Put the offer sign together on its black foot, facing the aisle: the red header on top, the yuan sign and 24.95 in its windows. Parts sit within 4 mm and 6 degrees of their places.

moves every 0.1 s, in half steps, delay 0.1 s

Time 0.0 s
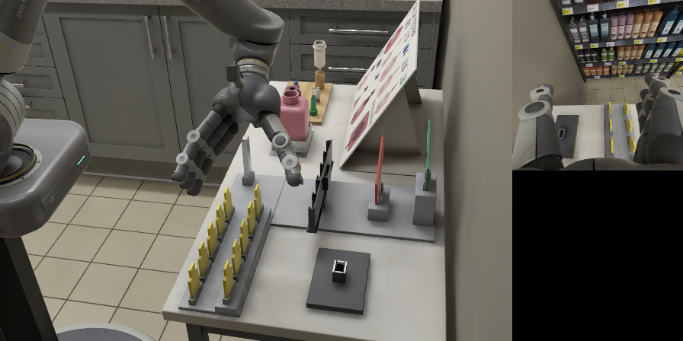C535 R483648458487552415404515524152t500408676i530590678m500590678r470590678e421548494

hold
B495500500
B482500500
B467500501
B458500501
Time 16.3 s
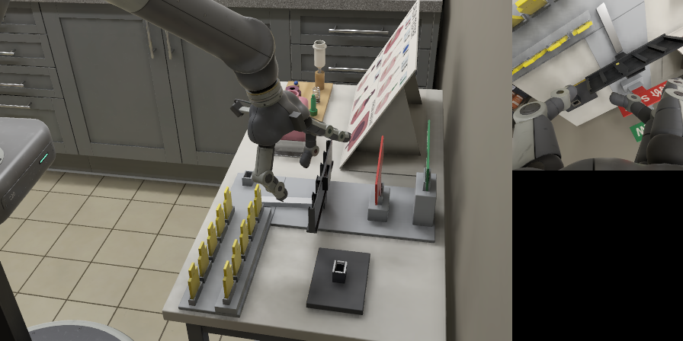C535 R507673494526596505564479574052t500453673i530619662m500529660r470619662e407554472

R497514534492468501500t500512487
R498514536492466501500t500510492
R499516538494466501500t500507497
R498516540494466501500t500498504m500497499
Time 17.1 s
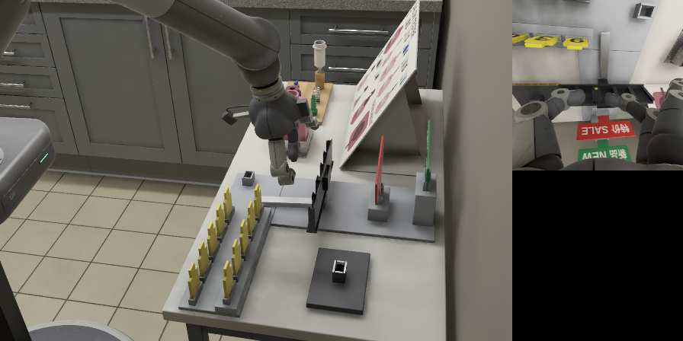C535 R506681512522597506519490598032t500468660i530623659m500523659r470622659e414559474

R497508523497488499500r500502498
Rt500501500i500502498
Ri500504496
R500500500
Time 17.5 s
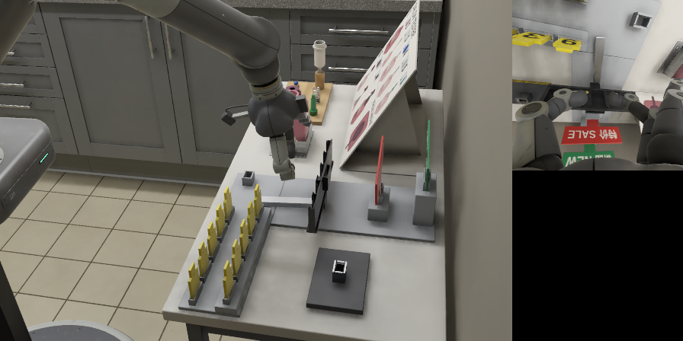C535 R506682516522597506511492599032t500471658i530622660m500526660r470624657e417561476

R503506501
R505530502
R510556502
R513576505500502500500
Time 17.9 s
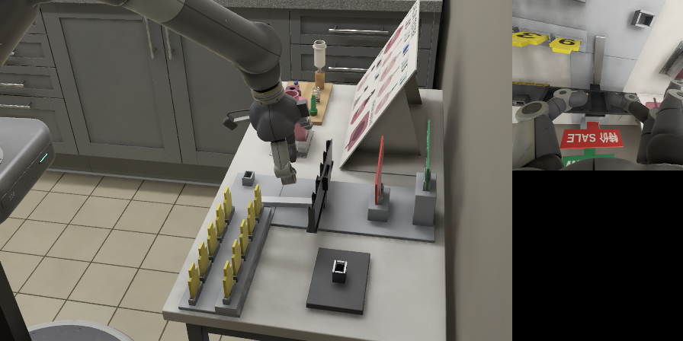C535 R507687516521597506511491599032t500471658i530622659m500526660r470625657e418562476

R515584504500502500500
R513578505
R512564503
R508548503
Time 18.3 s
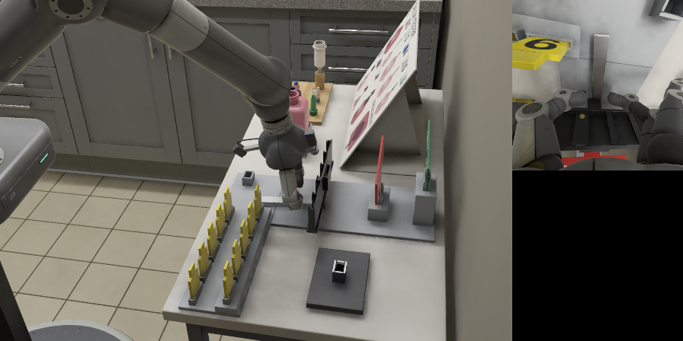C535 R510704517521598506512492599032t500471658i530622659m500526660r470625657e427572478

R505532502
R504516500
hold
hold
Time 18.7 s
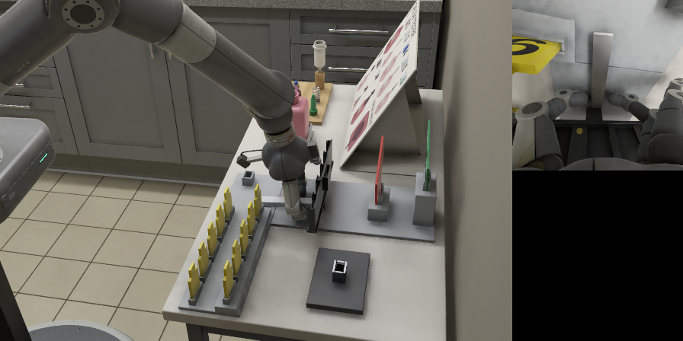C535 R511709518521598505512492599031t500472657i530622659m500526660r470625657e431576480

Rt500504501i500503497m500495500
hold
Rm500495500
Rt500502501i500503497m500495500
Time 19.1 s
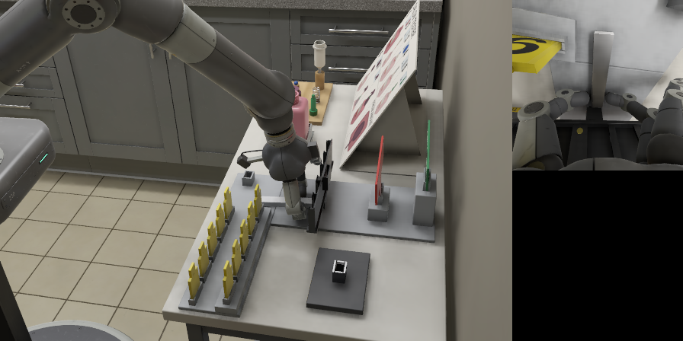C535 R511709518522598505512492599024t500475657i530622660m500522660r470625657e431576480

Rt500502501m500495500
Rt500502501m500495500
Rt500503501m500495500
Rt500499501m500499500
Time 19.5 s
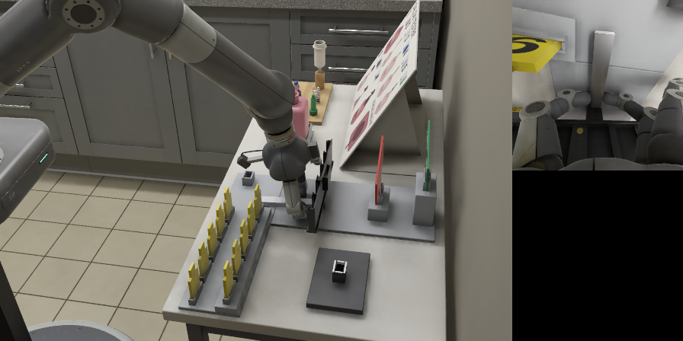C535 R511709518522597505512492599017t500477657i530621661m500517660r470625657e431576480

Rt500501500i500502498m500497498r500497503
Rt500502499i500498501m500494496r500493506
Rt500503499i500494504m500493496r500493506
Rt500504499i500493505m500492497r500492506
Ri500496503m500493497r500492506
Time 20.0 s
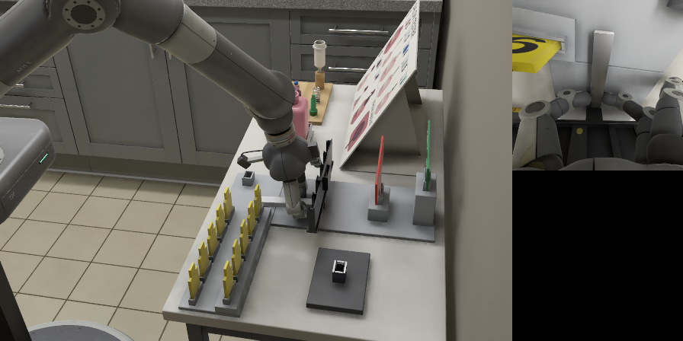C535 R511710518522597505512492599016t500477656i530615665m500516659r470619661e431576480

Ri500499501r500492506
Rm500493497r500492505
Ri500499500r500492505
Rr500492505
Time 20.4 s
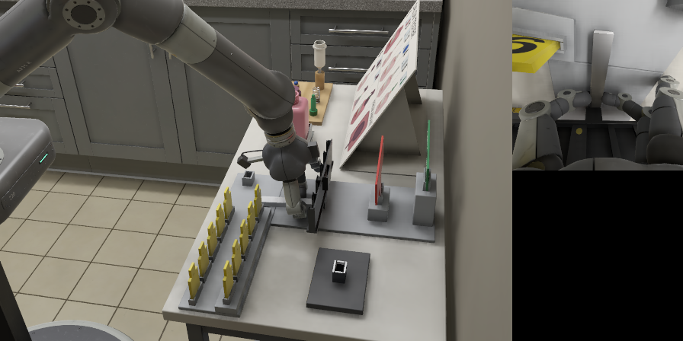C535 R511710518522597506512492599015t500478656i530609669m500516660r470610668e431576480

Ri500499501r500492505
Ri500494504r500492504
hold
Ri500497502r500496502
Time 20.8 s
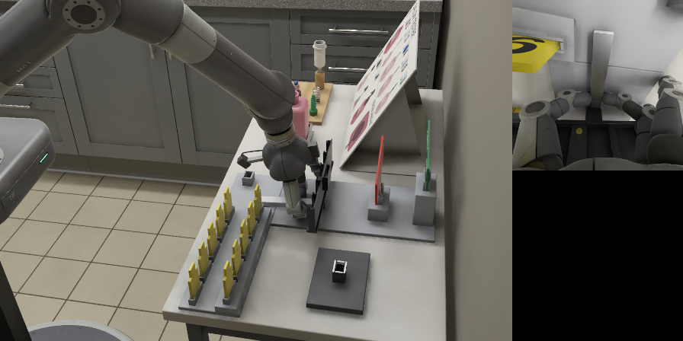C535 R511710518522597506512492599015t500478656i530609670m500516660r470600674e431576480

Rr500497501
R497500499
R496492500
R493486499
R493480499
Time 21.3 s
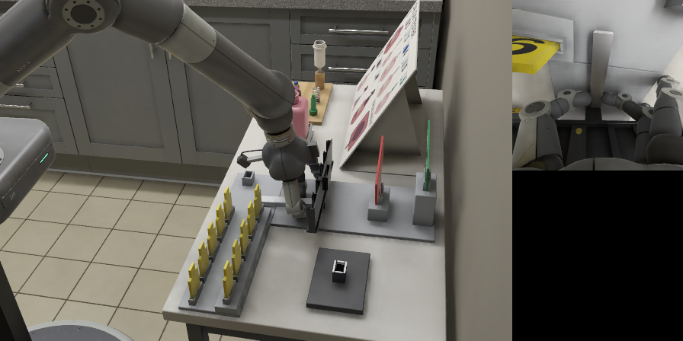C535 R511709518521598506512491599015t500477657i530608670m500516660r470595676e431576480

R496478500t500503499m500495498
R496476502t500502500i500502499m500498499r500503499
R492472501t500502499i500503498m500497498r500506497
R487462501t500503499i500503498m500496498
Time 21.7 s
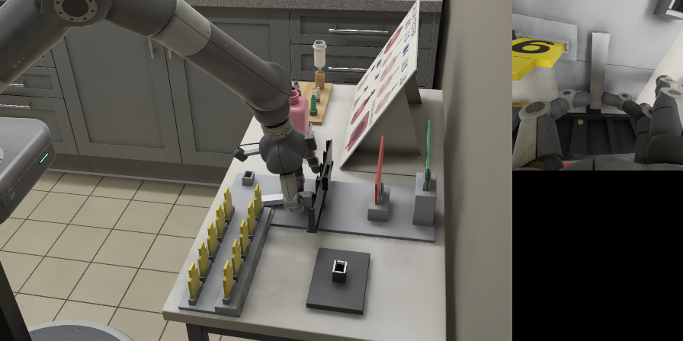C535 R510704518522597506512491599016t500477657i530607671m500516660r470595676e428572479

R486452502m500495497r500501499e474472490
R484442503t500504499i500499500m500494498r500498501
R483440501t500504499m500495498r500496502
R486438502t500502501i500516487m500500502r500526483
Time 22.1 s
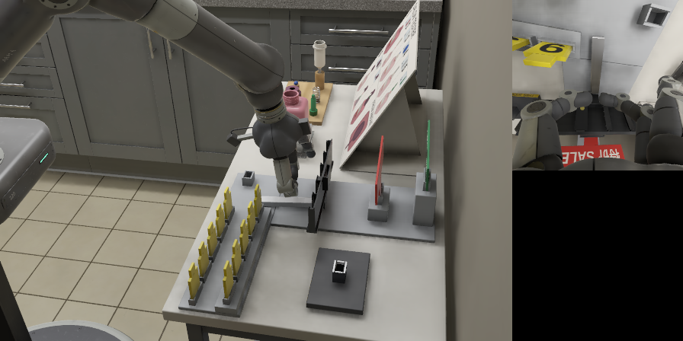C535 R507694518522597506512491599009t500480657i530609670m500512658r470599674e423566478

R488442503t500504501m500499503
R492452501501502502500t500504501m500498503
R496470500t500505501m500496501
Rt500505500
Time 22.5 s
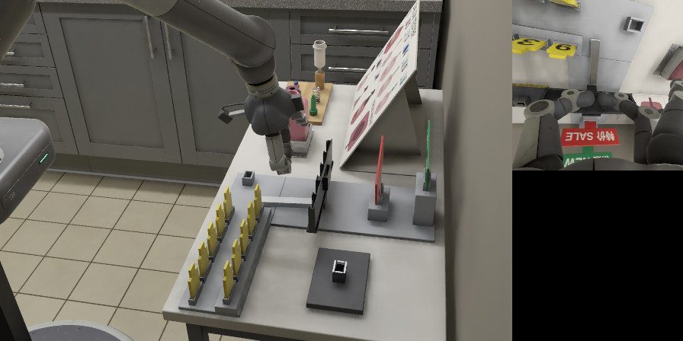C535 R504682519522597506513491599003t500484657i530623658m500510660r470623659e416560478

Rt500505500
R500500500t500503502m500498500
Rm500504502
Rt500497504m500504503
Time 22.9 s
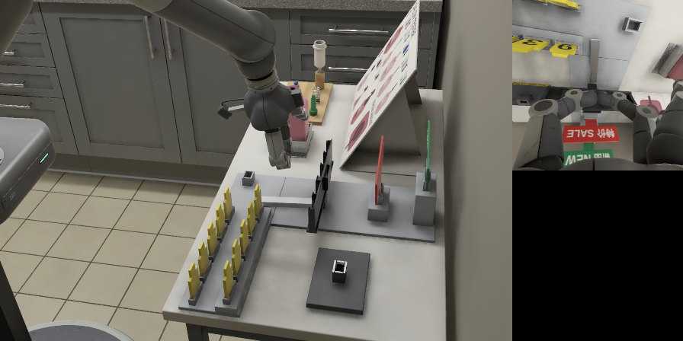C535 R504680519521598506513491599000t500488659i530624657m500508661r470624657e415559477

Rt500496504m500504502
Rt500495504m500502502
Rt500496504m500502502
hold
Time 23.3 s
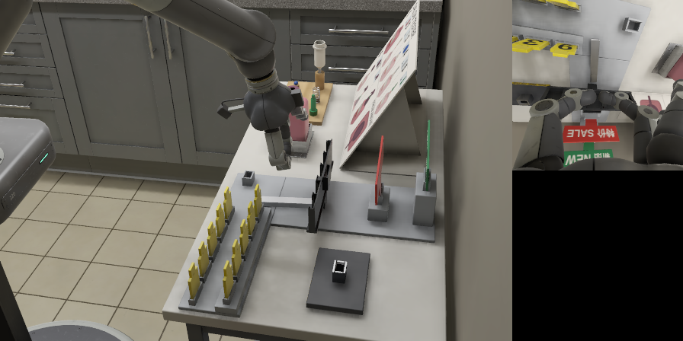C535 R504680519521598506513491599004t500485663i530624657m500512664r470625657e415559477

Rm500502502
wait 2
Rm500499501
Rm500501502
Rm500502502
Rm500503502
hold
Rm500502502
hold
Rm500502501
Rm500502501
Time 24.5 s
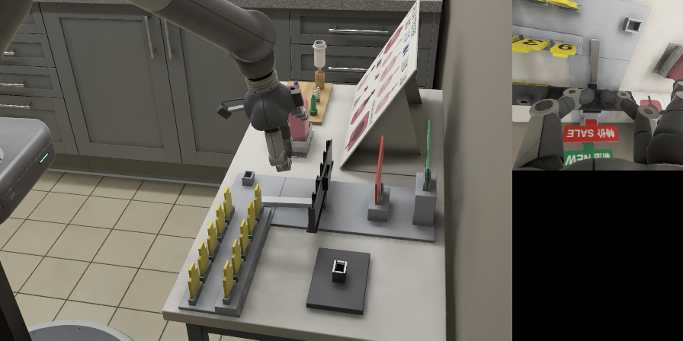C535 R504680519521598506513491599013t500482666i530624657m500518670r470625657e415559477

Rt500499501m500502501
Rt500498502m500501501
Rt500498503m500501501
Rt500498503m500501501
Rt500498503m500501501
Rt500497503m500501501
Rt500497503m500501501
Rt500496502m500501501
Rt500496502m500501501
Rt500496502m500501501
Rt500497502m500501501
Rm500501501
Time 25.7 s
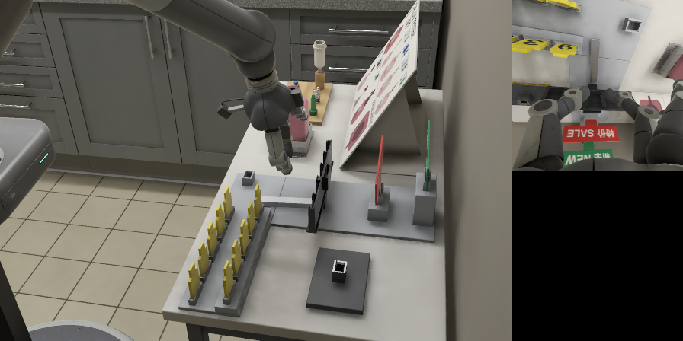C535 R504680519521598506513491599027t500472675i530624657m500523674r470625657e415559477

Rm500501501
Rm500501501
Rm500501501
Rm500501501
Rm500501501
Rm500501501
Rm500501501
Rm500501501
Rm500502501
hold
Rm500502501
hold
Rm500501501
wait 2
R506528499497500497500
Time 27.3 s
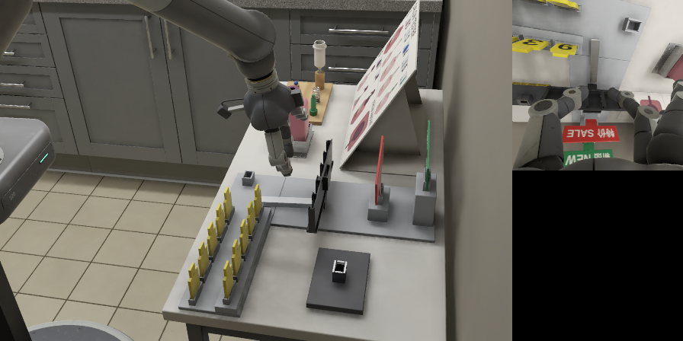C535 R504680519521598506513491599034t500471676i530624657m500529678r470625657e415559477

R512558497495502493500
R516578497492502491500
R516578497488502488500
R517570499491502489500
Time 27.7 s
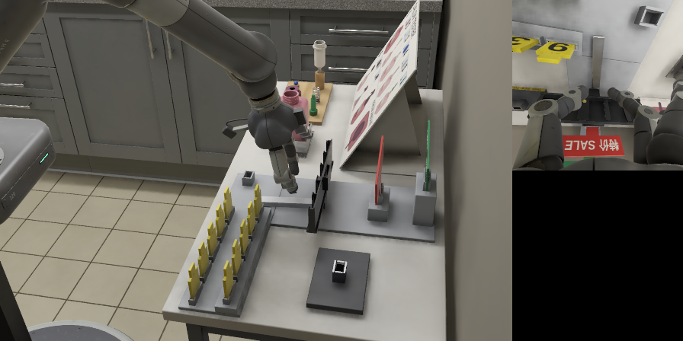C535 R507693518526597501514495599034t500471676i530624657m500528678r470625657e420563481

R517560499493502490500
R514544496494500492500
R508528499496500495500
R504512500
